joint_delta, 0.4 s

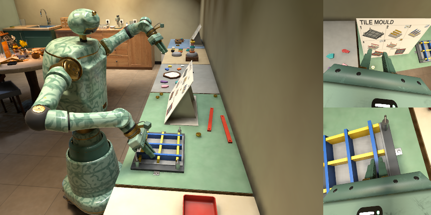R joints 30 78 -36 112 -144 60 23, 511 -427 44, 58 0 -82, 0 -100 0, 9. L joints 131 66 -94 123 -118 87 17, 505 253 335, 62 -19 -76, -30 -95 -1, 30. Torso joints 281. Base. Camera 641 -1182 652, -10 89 -45, 99 10 -2

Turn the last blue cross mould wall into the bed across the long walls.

R497486498486490489500491 L498497499496500498499500 B500500500
